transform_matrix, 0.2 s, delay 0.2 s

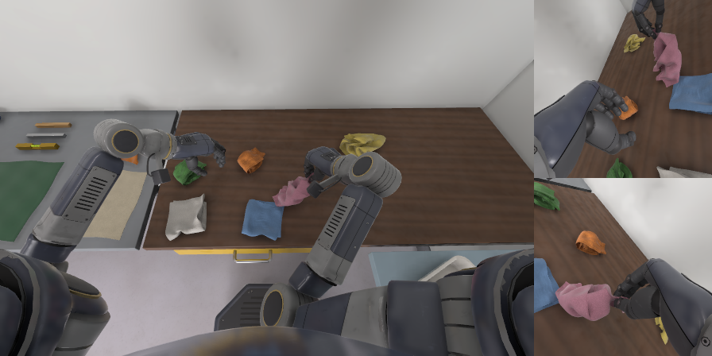R 445 -126 943, 12 5 -99, 90 41 13, 0, tips 15 41 125, 22 53 126, 6 52 126, -13 47 122, -28 49 109. L 455 155 972, 8 -12 -99, -55 83 -15, 36, tips 15 -22 124, 21 -72 125, 4 -72 125, -12 -73 122, -28 -74 109. Base. Head 0 57. Camera 103 2 1469, 54 0 -84, 0 -100 0
right matrix: -0.409 0.905 0.121 0.445 0.913 0.405 0.053 -0.126 -0.002 0.132 -0.991 0.943; gripper: 0.000; thumb: 0.015 0.041 0.125; index: 0.022 0.053 0.126; middle: 0.006 0.052 0.126; ring: -0.013 0.047 0.122; little: -0.028 0.049 0.109
left matrix: -0.835 -0.546 0.077 0.455 -0.551 0.825 -0.124 0.155 0.004 -0.146 -0.989 0.972; gripper: 0.036; thumb: 0.015 -0.022 0.124; index: 0.021 -0.072 0.125; middle: 0.004 -0.072 0.125; ring: -0.012 -0.073 0.122; little: -0.028 -0.074 0.109
base: 0.000 0.000 0.000
head: -0.001 1.001

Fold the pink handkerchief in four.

right matrix: -0.432 0.892 0.132 0.440 0.902 0.428 0.055 -0.138 -0.007 0.142 -0.990 0.928; thumb: 0.021 0.081 0.102; index: 0.019 0.030 0.115; middle: 0.005 0.040 0.120
left matrix: -0.835 -0.545 0.077 0.454 -0.551 0.826 -0.124 0.154 0.004 -0.146 -0.989 0.972; little: -0.028 -0.075 0.109
